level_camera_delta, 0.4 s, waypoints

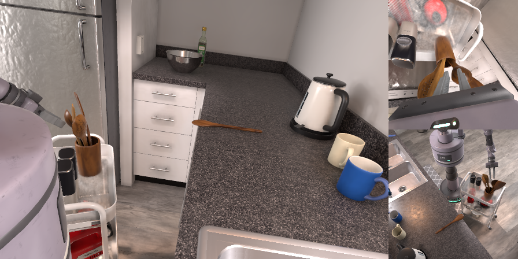R -430 403 761, 43 70 57, -76 -7 65, 24. Camera 1318, 5 44 89, 99 -12 0

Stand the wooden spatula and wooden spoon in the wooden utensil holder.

R478452530479459470500
